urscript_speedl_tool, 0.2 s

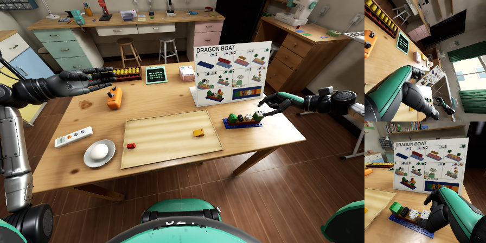R 377 410 386, -65 76 -3, -12 -7 99, 24, tips 15 19 124, 15 74 126, 7 43 71, -10 40 65, -22 39 59. L -254 211 347, 99 -13 3, -2 -37 -93, 96, tips 15 12 123, 21 -106 124, 4 -106 125, -13 -107 122, -28 -104 102. Base. Head -2 44. Camera 511, 0 79 61, 100 0 0

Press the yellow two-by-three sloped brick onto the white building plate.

speedl(in_tool([0.098, -0.008, 0.030, 0.51, -0.15, -0.57]), a=5) # right
rq_move(189) # right
set_thumb([0.000, 0.000, 0.000]) # right
set_index([0.000, 0.000, 0.000]) # right
set_middle([0.000, -0.001, 0.015]) # right
set_ring([0.000, 0.000, 0.000]) # right
set_little([-0.001, -0.003, 0.006]) # right
speedl(in_tool([0.000, 0.000, 0.000, 0.00, 0.00, 0.00]), a=5) # left
rq_move(0) # left
set_thumb([0.000, 0.000, 0.000]) # left
set_index([0.000, 0.000, 0.000]) # left
set_middle([0.000, 0.000, 0.000]) # left
set_ring([0.000, 0.000, 0.000]) # left
set_little([0.000, 0.000, 0.000]) # left
set_base([0.000, 0.000, 0.00])
set_head([0.00, 0.00])
